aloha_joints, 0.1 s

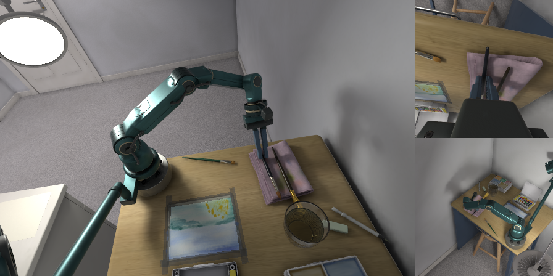R joints -22 58 64 -31 70 -59, 387 -5 779, 4 -50 -86, 100 8 0, 8. Camera 265 -400 1350, -7 66 -75, 98 -8 -16
[-0.377, 1.012, 1.124, -0.540, 1.225, -1.032, 0.10]

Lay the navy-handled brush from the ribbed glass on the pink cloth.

[-0.376, 1.022, 1.134, -0.544, 1.206, -1.022, 0.00]
